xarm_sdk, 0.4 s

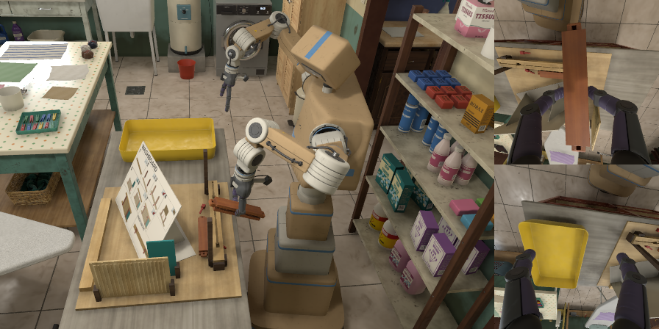R 422 -298 298, 19 6 -98, -26 97 0, 126, tips 0 -74 146, 0 74 147. L 313 417 314, 13 -12 -98, -24 96 -15, 28, tips 0 22 145, 0 -22 146. Base. Camera 272 1319 1173, 1 -79 -61, -100 -5 4
right.set_servo_cartesian([421.5, -297.8, 298.0, 179.7, 11.5, -165.0])
right.set_gripper_position(850)
right.move_thumb(0.0, -74.4, 146.1)
right.move_index(0.0, 73.7, 146.7)
left.set_servo_cartesian([313.0, 416.5, 314.0, -171.6, 5.4, -164.9])
left.set_gripper_position(190)
left.move_thumb(0.0, 22.4, 144.8)
left.move_index(0.0, -22.4, 145.5)
base.move(0.0, 0.0, 0.0)

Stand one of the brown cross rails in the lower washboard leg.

right.set_servo_cartesian([421.5, -298.9, 297.7, 179.7, 11.5, -165.0])
right.move_index(0.0, 73.6, 146.8)
left.set_servo_cartesian([312.9, 415.2, 314.6, -171.6, 5.4, -164.9])
left.set_gripper_position(91)
left.move_thumb(0.0, -8.0, 130.1)
left.move_index(0.0, 21.6, 120.6)
base.move(-48.7, -62.5, 8.4)
